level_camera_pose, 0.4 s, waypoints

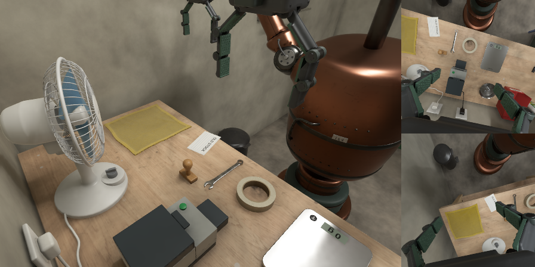R -6 230 884, 0 100 0, 66 0 -75, 138. L 90 175 355, 0 100 0, 66 0 -75, 138. Camera 565, 0 60 80, 100 1 0
R499558471500600500566500425138 L523544339500600500566500425138

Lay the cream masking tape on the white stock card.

R499557471500600500566500425138 L532582350500600500558500419138
